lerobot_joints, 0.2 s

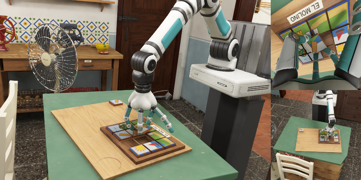R joints -18 43 90 0 52 -2, 601 180 69, -9 -4 -100, 93 35 -10, 55, tips 0 -37 147, 112 -36 129, 20 29 147, -21 28 148, -112 -36 129. Torso joints 699. Base. Camera 1036 915 500, -45 -83 -32, -89 45 8
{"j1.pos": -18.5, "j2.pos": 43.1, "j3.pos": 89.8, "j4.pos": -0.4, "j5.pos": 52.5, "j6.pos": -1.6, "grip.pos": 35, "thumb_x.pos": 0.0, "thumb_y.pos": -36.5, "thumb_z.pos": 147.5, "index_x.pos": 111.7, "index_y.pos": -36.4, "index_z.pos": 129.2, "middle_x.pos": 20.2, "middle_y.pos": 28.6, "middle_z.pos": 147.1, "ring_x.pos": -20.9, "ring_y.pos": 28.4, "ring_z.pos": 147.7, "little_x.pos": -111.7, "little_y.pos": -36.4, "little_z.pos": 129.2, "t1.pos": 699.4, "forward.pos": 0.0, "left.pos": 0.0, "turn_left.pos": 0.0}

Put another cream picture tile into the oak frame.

{"j1.pos": -20.0, "j2.pos": 46.0, "j3.pos": 85.7, "j4.pos": 1.2, "j5.pos": 53.9, "j6.pos": 9.6, "grip.pos": 25, "thumb_x.pos": 0.0, "thumb_y.pos": -24.4, "thumb_z.pos": 143.4, "index_x.pos": 111.6, "index_y.pos": -36.5, "index_z.pos": 129.2, "middle_x.pos": 14.7, "middle_y.pos": 18.3, "middle_z.pos": 143.2, "ring_x.pos": -15.9, "ring_y.pos": 18.3, "ring_z.pos": 144.4, "little_x.pos": -111.6, "little_y.pos": -36.5, "little_z.pos": 129.2, "t1.pos": 699.5, "forward.pos": 0.0, "left.pos": 0.0, "turn_left.pos": 0.0}
